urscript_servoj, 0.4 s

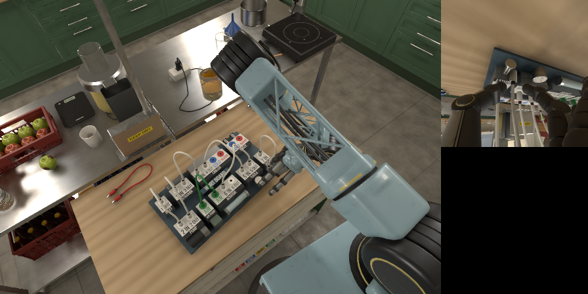R joints -8 78 -36 127 -53 -77 -77, 540 -107 89, 46 38 -80, -59 81 4, 30, tips 0 -27 176, 30 125 157, 0 26 178, -30 125 157. Torso joints 823. Base. Camera 121 306 1087, 51 -22 -83, -48 -87 -7
servoj([-0.1357, 1.3625, -0.6314, 2.2241, -0.9209, -1.3438, -1.3363])
rq_move(205)
set_thumb([0.000, -0.027, 0.176])
set_index([0.030, 0.125, 0.157])
set_middle([0.000, 0.026, 0.178])
set_ring([-0.030, 0.125, 0.157])
set_torso([0.823])
set_base([0.000, 0.000, 0.0000])

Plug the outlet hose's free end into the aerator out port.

servoj([-0.1382, 1.3784, -0.6119, 2.1960, -0.8929, -1.3424, -1.3461])
rq_move(230)
set_thumb([0.000, -0.019, 0.176])
set_middle([0.000, 0.017, 0.178])
set_base([0.000, 0.000, 0.0005])
